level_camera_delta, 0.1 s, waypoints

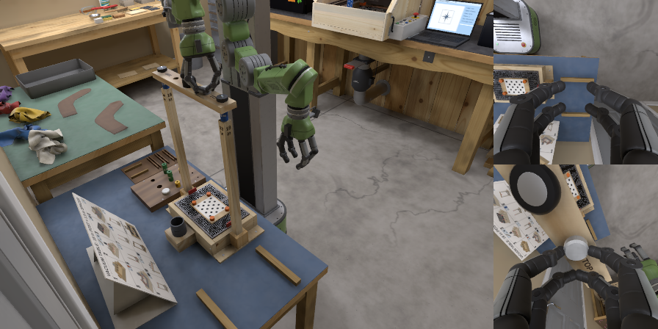R -143 398 902, 7 98 -20, 97 -1 26, 28, tips 19 -21 146, 18 23 146, -18 5 141, -18 -5 141. L 112 603 825, 0 100 0, 66 0 -75, 30, tips 18 23 147, 18 -23 147, -18 -23 147, -18 23 146. Base. Camera 1663, -4 60 80, 100 6 0

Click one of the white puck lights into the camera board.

R500499500501500500486t500502500i500497500m500498500r500502500 L500500500500500500499t500500500i500500500m500500500r500500500 B501499500
